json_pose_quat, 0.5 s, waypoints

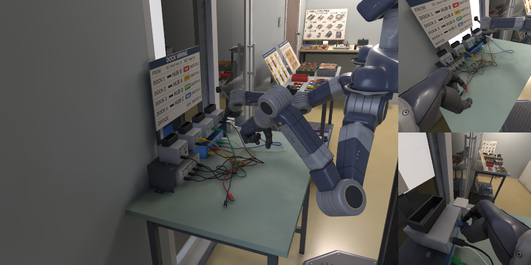R 700 -224 138, 54 -9 -84, -5 -100 8, 0, tips 12 40 122, 15 63 126, 7 45 62, -10 43 56, -22 42 51. L 361 302 274, -15 -34 -93, -91 42 -1, 15, tips 15 -26 124, 15 -68 126, 6 -43 74, -10 -40 66, -21 -39 59. Base. Camera 113 1240 714, 42 -83 -38, -90 -43 -6
{"right": {"position": [0.700, -0.224, 0.138], "rotation": [0.046, 0.959, -0.010, 0.280], "gripper": 0.000, "thumb": [0.012, 0.040, 0.122], "index": [0.015, 0.063, 0.126], "middle": [0.007, 0.045, 0.062], "ring": [-0.010, 0.043, 0.056], "little": [-0.022, 0.042, 0.051]}, "left": {"position": [0.361, 0.302, 0.274], "rotation": [0.159, 0.527, -0.828, 0.106], "gripper": 0.015, "thumb": [0.015, -0.026, 0.124], "index": [0.015, -0.068, 0.126], "middle": [0.006, -0.043, 0.074], "ring": [-0.010, -0.040, 0.066], "little": [-0.021, -0.039, 0.059]}, "base": [0.000, 0.000, 0.000]}

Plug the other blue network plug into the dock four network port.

{"right": {"position": [0.698, -0.227, 0.137], "rotation": [0.043, 0.958, -0.005, 0.284], "thumb": [0.019, 0.067, 0.108], "index": [0.022, 0.027, 0.108], "ring": [-0.011, 0.043, 0.055]}, "left": {"position": [0.363, 0.302, 0.273], "rotation": [0.162, 0.528, -0.827, 0.106], "gripper": 0.014, "thumb": [0.014, -0.026, 0.124], "middle": [0.007, -0.044, 0.074]}}
